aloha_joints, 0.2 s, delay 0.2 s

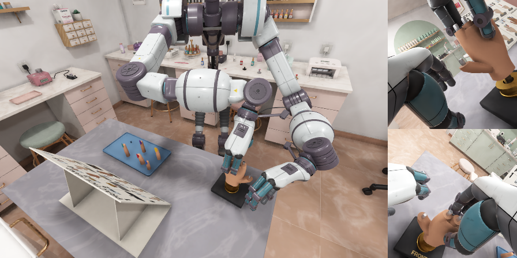R joints 94 11 -86 95 38 -108 103, 707 107 155, -3 -9 -100, 88 -47 2, 21, tips 21 37 153, 33 78 154, 9 78 155. L joints 43 31 -16 88 89 -51 -58, 789 188 81, 35 -44 -83, -47 68 -56, 60, tips 21 -18 153, 30 -98 155, 6 -98 155. Torso joints 500. Base. Camera 1125 47 646, -77 -13 -62, -13 99 -6
[0.750, 0.547, -0.278, 1.528, 1.551, -0.891, -1.012, 0.50, 0.021, -0.018, 0.153, 0.030, -0.098, 0.155, 0.006, -0.098, 0.155, 1.632, 0.198, -1.503, 1.651, 0.667, -1.883, 1.791, 0.18, 0.021, 0.037, 0.153, 0.033, 0.078, 0.154, 0.009, 0.078, 0.155, 0.500, 0.000, 0.000, 0.000]

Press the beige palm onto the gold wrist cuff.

[0.750, 0.547, -0.278, 1.528, 1.551, -0.891, -1.012, 0.50, 0.021, -0.018, 0.153, 0.030, -0.098, 0.155, 0.006, -0.098, 0.155, 1.615, 0.197, -1.511, 1.641, 0.651, -1.869, 1.793, 0.05, 0.022, 0.057, 0.147, 0.032, 0.068, 0.151, 0.008, 0.067, 0.150, 0.500, 0.000, 0.000, 0.000]
